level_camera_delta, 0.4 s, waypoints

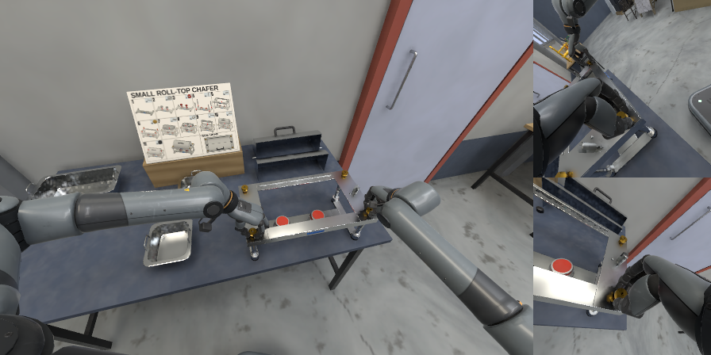R 356 589 425, -1 100 1, 11 -1 99, 16, tips 16 30 123, 25 62 124, 6 63 124, -14 42 57. L -46 589 337, 0 100 1, -100 0 -1, 12, tips 21 -34 122, 25 -60 123, 6 -65 124, -14 -43 56. Base. Camera 777, 0 71 70, 100 0 0

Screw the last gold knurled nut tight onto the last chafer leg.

R501501502500500500485t506529489i499489496m500485493r500499501 L499515504500500501488t499477490i499512496m500513495r500500500 B500500500
